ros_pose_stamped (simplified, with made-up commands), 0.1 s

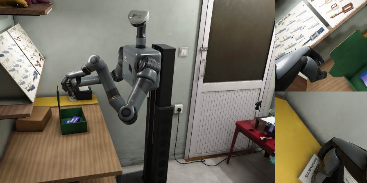R 434 -545 43, -12 -3 -99, 18 -98 1, 78, tips 17 -32 111, 25 64 124, 6 63 124, -14 57 121. L 502 66 313, 25 -6 -97, -96 14 -25, 28, tips 17 -24 124, 26 -69 125, 6 -69 125, -15 -69 121. Base. Camera 639 1490 807, -34 -88 -34, -94 35 4
right_pose: {position: {x: 0.4336, y: -0.5453, z: 0.0434}, orientation: {x: 0.994, y: 0.088, z: -0.059, w: 0.008}}
right_gripper: {position: 0.0784}
right_thumb: {thumb_x: 0.0166, thumb_y: -0.0318, thumb_z: 0.1106}
right_index: {index_x: 0.0250, index_y: 0.0635, index_z: 0.1244}
right_middle: {middle_x: 0.0056, middle_y: 0.0627, middle_z: 0.1244}
right_ring: {ring_x: -0.0135, ring_y: 0.0574, ring_z: 0.1211}
left_pose: {position: {x: 0.5018, y: 0.0656, z: 0.3132}, orientation: {x: -0.647, y: 0.752, z: -0.103, w: 0.077}}
left_gripper: {position: 0.0285}
left_thumb: {thumb_x: 0.0170, thumb_y: -0.0242, thumb_z: 0.1236}
left_index: {index_x: 0.0255, index_y: -0.0689, index_z: 0.1246}
left_middle: {middle_x: 0.0056, middle_y: -0.0695, middle_z: 0.1246}
left_ring: {ring_x: -0.0146, ring_y: -0.0690, ring_z: 0.1208}
base: {forward: 0.0000, left: 0.0000, turn_left: 0.000}

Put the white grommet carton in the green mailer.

right_pose: {position: {x: 0.4315, y: -0.5316, z: 0.0525}, orientation: {x: 0.996, y: 0.065, z: -0.059, w: 0.007}}
right_gripper: {position: 0.0960}
right_thumb: {thumb_x: 0.0167, thumb_y: -0.0368, thumb_z: 0.1060}
right_index: {index_x: 0.0271, index_y: 0.0866, index_z: 0.1244}
right_middle: {middle_x: 0.0056, middle_y: 0.0837, middle_z: 0.1244}
right_ring: {ring_x: -0.0155, ring_y: 0.0787, ring_z: 0.1210}
left_pose: {position: {x: 0.5018, y: 0.0657, z: 0.3132}, orientation: {x: -0.647, y: 0.752, z: -0.103, w: 0.077}}
left_gripper: {position: 0.0281}
left_thumb: {thumb_x: 0.0165, thumb_y: -0.0247, thumb_z: 0.1241}
left_index: {index_x: 0.0253, index_y: -0.0687, index_z: 0.1247}
left_middle: {middle_x: 0.0056, middle_y: -0.0688, middle_z: 0.1241}
left_ring: {ring_x: -0.0150, ring_y: -0.0689, ring_z: 0.1209}
